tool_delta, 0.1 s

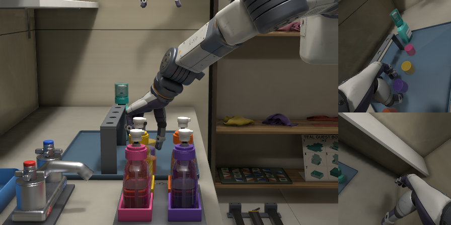R -27 -16 1771, 0 100 0, -99 0 17, 96, tips 15 -12 123, 21 106 124, 4 106 125, -13 107 122, -28 104 102. L -52 320 1255, -1 100 1, 80 1 -60, 48, tips 15 -15 124, 24 -78 125, 6 -78 125, -9 -40 66, -22 -39 60. Base. Camera 377, 0 19 98, 100 0 0

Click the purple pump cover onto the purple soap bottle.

R500500500t500500500 L499499519500500500491t500495500i500505500m500505500r500500500l500500500 B500500500
